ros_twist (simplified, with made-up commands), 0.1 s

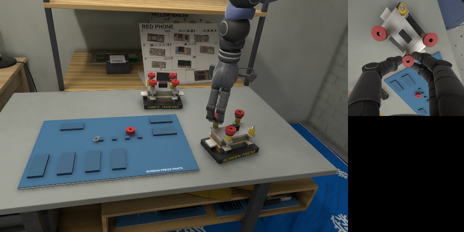R 616 -249 123, 0 0 -100, -51 86 0, 19, tips 0 -19 176, 15 23 177, -15 22 178. Base. Camera 170 295 522, 66 -54 -52, -60 -80 7

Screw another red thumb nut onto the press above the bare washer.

twist: {linear: {x: -0.012, y: -0.004, z: -0.005}, angular: {x: 0.02, y: 0.02, z: -1.59}}
gripper: {position: 0.004}
thumb: {thumb_x: 0.000, thumb_y: 0.000, thumb_z: 0.000}
index: {index_x: 0.000, index_y: 0.000, index_z: 0.000}
middle: {middle_x: 0.000, middle_y: 0.000, middle_z: 0.000}
cmd_vel: {linear: {x: 0.000, y: 0.000}, angular: {z: 0.00}}
